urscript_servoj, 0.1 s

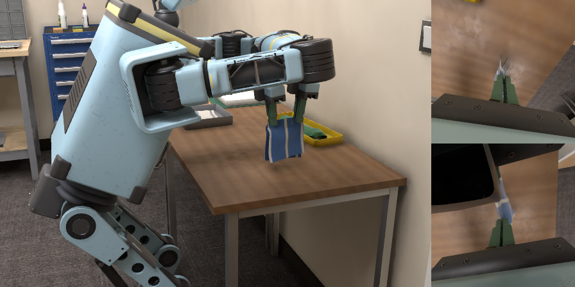R joints 128 19 -97 113 -90 83 -89, 429 -25 932, 13 1 -99, 6 -100 0, 2. L joints 117 6 -85 74 -85 97 72, 516 -19 932, -13 -1 -99, 5 -100 0, 4. Torso joints 390. Base. Camera -164 -1356 1381, 28 90 -34, 95 -30 -1
servoj([2.2302, 0.3303, -1.6918, 1.9684, -1.5788, 1.4495, -1.5603]) # right
rq_move(250) # right
servoj([2.0384, 0.1040, -1.4811, 1.2950, -1.4893, 1.6887, 1.2492]) # left
rq_move(245) # left
set_torso([0.390])
set_base([0.000, 0.000, 0.0000])

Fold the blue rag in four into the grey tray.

servoj([2.2308, 0.3287, -1.6914, 1.9685, -1.5784, 1.4499, -1.5590]) # right
rq_move(251) # right
servoj([2.0383, 0.1067, -1.4803, 1.2995, -1.4891, 1.6881, 1.2506]) # left
rq_move(253) # left
set_base([-0.002, 0.006, 0.0000])
